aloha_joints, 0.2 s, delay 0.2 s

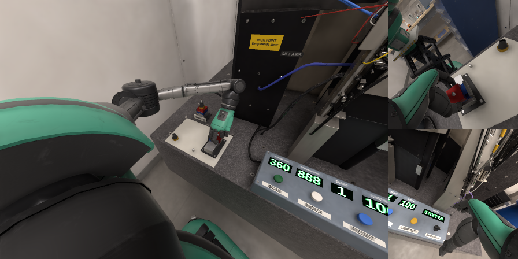R joints 25 120 -17 126 93 -41 36, 455 -360 991, 0 0 -100, 100 0 0, 96, tips 15 -12 123, 21 106 124, 4 106 125, -13 107 122, -28 104 102. L joints 74 52 -77 83 99 -109 -137, 437 290 790, 2 1 -100, 98 17 2, 38, tips 16 -19 124, 23 -72 125, 6 -72 125, -10 -43 56, -22 -42 51. Torso joints 210. Base. Head 45 41. Camera 131 59 1257, 42 54 -73, 70 -71 -12
[1.297, 0.900, -1.340, 1.446, 1.727, -1.896, -2.397, 0.40, 0.016, -0.019, 0.124, 0.023, -0.072, 0.125, 0.006, -0.072, 0.125, -0.010, -0.043, 0.056, -0.022, -0.042, 0.051, 0.434, 2.093, -0.300, 2.195, 1.618, -0.722, 0.625, 1.00, 0.015, -0.012, 0.123, 0.021, 0.106, 0.124, 0.004, 0.106, 0.125, -0.013, 0.107, 0.122, -0.028, 0.104, 0.102, 0.210, 0.000, 0.000, 0.000, 0.785, 0.711]

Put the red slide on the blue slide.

[1.292, 0.924, -1.337, 1.449, 1.721, -1.898, -2.418, 0.25, 0.018, -0.046, 0.117, 0.023, -0.059, 0.122, 0.005, -0.060, 0.121, -0.010, -0.043, 0.056, -0.021, -0.041, 0.051, 0.434, 2.093, -0.299, 2.195, 1.618, -0.723, 0.625, 1.00, 0.015, -0.012, 0.123, 0.021, 0.106, 0.124, 0.004, 0.106, 0.125, -0.013, 0.107, 0.122, -0.028, 0.104, 0.102, 0.210, 0.000, 0.000, 0.000, 0.784, 0.711]
